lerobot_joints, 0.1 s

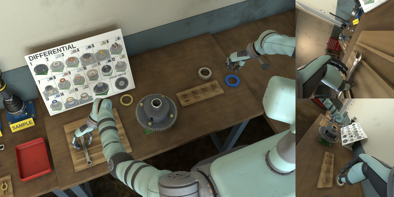R joints 52 73 -56 106 105 -55 0, 473 -229 203, 0 0 -100, 58 82 0, 0, tips 12 30 105, 13 48 106, 5 37 63. L joints 39 27 -17 49 36 -130 133, 465 460 25, -37 15 -92, -2 -99 -16, 30, tips 13 -18 104, 18 -61 105, 3 -60 105. Torso joints 328. Base. Camera -87 366 1180, 49 -18 -85, -37 -93 -1
{"right_j1.pos": 52.5, "right_j2.pos": 72.6, "right_j3.pos": -55.5, "right_j4.pos": 106.4, "right_j5.pos": 104.9, "right_j6.pos": -55.2, "right_j7.pos": 0.1, "right_grip.pos": 0, "right_thumb_x.pos": 12.5, "right_thumb_y.pos": 30.1, "right_thumb_z.pos": 104.7, "right_index_x.pos": 13.3, "right_index_y.pos": 48.0, "right_index_z.pos": 105.5, "right_middle_x.pos": 4.9, "right_middle_y.pos": 37.0, "right_middle_z.pos": 62.6, "left_j1.pos": 38.6, "left_j2.pos": 26.8, "left_j3.pos": -16.8, "left_j4.pos": 49.0, "left_j5.pos": 36.5, "left_j6.pos": -130.0, "left_j7.pos": 132.9, "left_grip.pos": 37, "left_thumb_x.pos": 13.1, "left_thumb_y.pos": -18.1, "left_thumb_z.pos": 104.3, "left_index_x.pos": 17.6, "left_index_y.pos": -60.7, "left_index_z.pos": 105.1, "left_middle_x.pos": 3.3, "left_middle_y.pos": -60.4, "left_middle_z.pos": 104.7, "t1.pos": 327.8, "forward.pos": 0.0, "left.pos": 0.0, "turn_left.pos": 0.0}

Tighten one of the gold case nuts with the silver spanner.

{"right_j1.pos": 52.5, "right_j2.pos": 72.6, "right_j3.pos": -55.5, "right_j4.pos": 106.4, "right_j5.pos": 104.9, "right_j6.pos": -55.2, "right_j7.pos": 0.1, "right_grip.pos": 0, "right_thumb_x.pos": 12.8, "right_thumb_y.pos": 30.6, "right_thumb_z.pos": 104.2, "right_index_x.pos": 13.1, "right_index_y.pos": 47.8, "right_index_z.pos": 105.4, "right_middle_x.pos": 4.9, "right_middle_y.pos": 36.9, "right_middle_z.pos": 63.1, "left_j1.pos": 38.2, "left_j2.pos": 26.8, "left_j3.pos": -16.0, "left_j4.pos": 50.3, "left_j5.pos": 36.7, "left_j6.pos": -131.4, "left_j7.pos": 133.1, "left_grip.pos": 37, "left_thumb_x.pos": 13.3, "left_thumb_y.pos": -18.6, "left_thumb_z.pos": 104.2, "left_index_x.pos": 17.6, "left_index_y.pos": -60.6, "left_index_z.pos": 105.2, "left_middle_x.pos": 3.4, "left_middle_y.pos": -59.6, "left_middle_z.pos": 104.7, "t1.pos": 327.8, "forward.pos": 0.0, "left.pos": 0.1, "turn_left.pos": 0.0}
